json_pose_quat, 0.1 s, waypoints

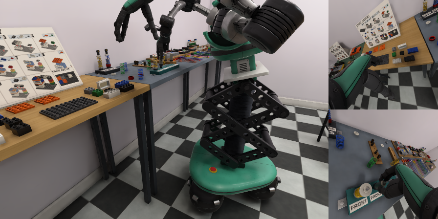R 449 -51 884, 1 -2 -100, 52 -86 2, 12, tips 16 33 124, 24 60 125, 6 60 125, -10 43 56, -22 42 51. L 361 432 1021, -1 -1 -100, -98 -19 1, 96, tips 15 12 123, 21 -106 124, 4 -106 125, -13 -107 122, -28 -104 102. Base. Camera 90 1010 1042, 28 -87 -41, -95 -30 -3
{"right": {"position": [0.449, -0.051, 0.884], "rotation": [0.011, 0.963, 0.268, 0.003], "gripper": 0.012, "thumb": [0.016, 0.033, 0.124], "index": [0.024, 0.060, 0.125], "middle": [0.006, 0.060, 0.125], "ring": [-0.010, 0.043, 0.056], "little": [-0.022, 0.042, 0.051]}, "left": {"position": [0.361, 0.432, 1.021], "rotation": [0.008, 0.773, -0.635, -0.002], "gripper": 0.096, "thumb": [0.015, 0.012, 0.123], "index": [0.021, -0.106, 0.124], "middle": [0.004, -0.106, 0.125], "ring": [-0.013, -0.107, 0.122], "little": [-0.028, -0.104, 0.102]}, "base": [0.000, 0.000, 0.000]}

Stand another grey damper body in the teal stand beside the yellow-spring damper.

{"right": {"position": [0.450, -0.051, 0.876], "rotation": [0.010, 0.963, 0.268, 0.003], "gripper": 0.000, "thumb": [0.017, 0.047, 0.120], "index": [0.023, 0.054, 0.123], "middle": [0.006, 0.053, 0.123], "ring": [-0.011, 0.043, 0.056]}, "left": {"position": [0.362, 0.432, 1.020], "rotation": [0.005, 0.770, -0.638, 0.001]}, "base": [0.000, 0.000, -0.001]}
